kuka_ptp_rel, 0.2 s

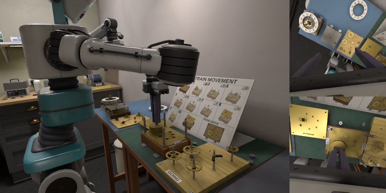R joints 73 53 -78 126 81 -95 72, 359 -197 107, 0 0 -100, 0 -100 0, 8. L joints 117 57 -86 117 -64 106 -78, 353 239 317, 0 0 -100, 61 -79 0, 128. Torso joints 393. Base. Camera 1 -772 357, 46 86 -21, 87 -49 -7

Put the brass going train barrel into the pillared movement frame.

R: PTP_REL {A1 -0.45, A2 0.02, A3 -0.28, A4 -0.13, A5 -0.59, A6 0.40, A7 -0.15}
R: GRIP(0.4)
